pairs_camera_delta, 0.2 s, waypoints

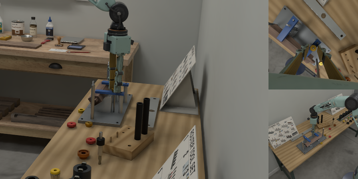R -90 -18 1880, -6 95 31, 47 30 -83, 41. Camera 1558, 6 -95 -30

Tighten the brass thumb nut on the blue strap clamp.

position x=+0 y=+0 z=+0 rotation rx=+0.0 ry=-5.9 rz=-2.2 grip=-40
